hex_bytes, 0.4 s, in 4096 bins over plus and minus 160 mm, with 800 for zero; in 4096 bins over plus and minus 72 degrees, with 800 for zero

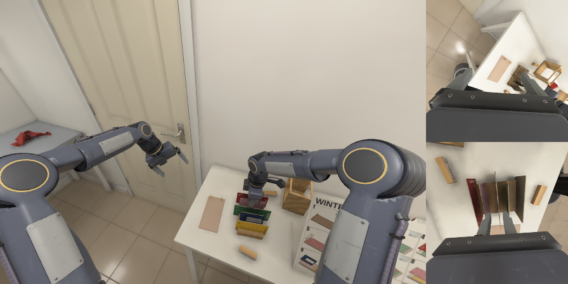R 165 630 409, 0 100 0, -21 0 -98, 26. L -169 531 506, 41 91 11, 87 -42 24, 110. Base. Camera 774, 0 61 79, 100 0 0

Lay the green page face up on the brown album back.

7F581AA448097FF7E8C3A800800800800800800000800800800
